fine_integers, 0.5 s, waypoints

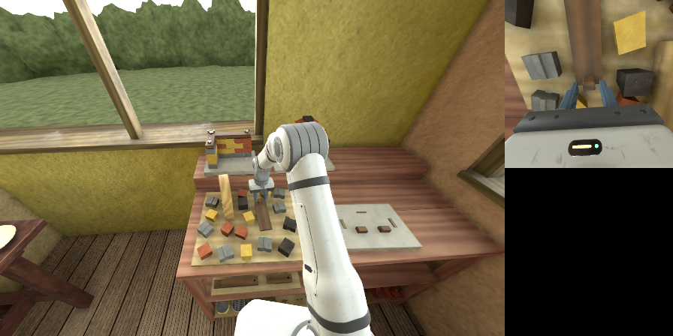R 599 199 68, 1 0 -100, -29 96 0, 40. Base. Head 8 39. Camera 9 162 753, 77 10 -63, 13 -99 0
59920,19940,6798,-4581,31018,-39,3994,0,0,0,1336,6872

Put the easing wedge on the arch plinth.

59924,19951,5277,-4570,30937,-42,149,20,0,-1,1340,6872
